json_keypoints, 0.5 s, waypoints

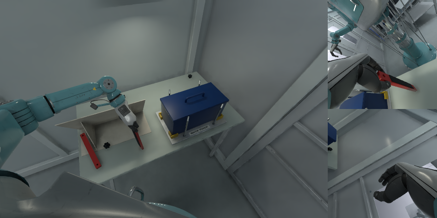R 433 -444 1103, 43 -31 -84, 89 -1 46, 30, tips 15 24 124, 21 69 125, 4 69 125. L 394 265 956, 13 -10 -99, 49 87 -3, 12, tips 15 -27 124, 16 -64 125, 7 -45 62. Base. Head 18 50. Camera 100 23 1512, 61 20 -77, 31 -95 0
{"right": {"points": [380.5, -406.8, 1204.7, 410.6, -444.1, 1092.0, 454.6, -444.8, 1114.9], "thumb": [14.9, 24.4, 124.1], "index": [21.5, 69.0, 125.2], "middle": [4.2, 69.1, 125.4]}, "left": {"points": [378.3, 277.5, 1074.7, 401.6, 279.3, 955.8, 385.6, 251.2, 956.7], "thumb": [15.1, -27.3, 124.3], "index": [15.8, -64.4, 125.1], "middle": [6.6, -44.9, 62.1]}, "base": [0.0, 0.0, 0.000], "head": [0.313, 0.872]}

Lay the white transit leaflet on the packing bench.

{"right": {"points": [380.8, -406.5, 1204.7, 410.9, -443.8, 1092.0, 454.9, -444.5, 1114.8], "thumb": [15.0, 23.9, 123.9], "middle": [4.7, 68.4, 125.4]}, "left": {"points": [267.7, 338.5, 1004.1, 287.4, 335.1, 885.3, 277.5, 317.8, 885.9], "thumb": [16.8, -44.0, 119.6], "index": [17.4, -48.7, 119.9]}}
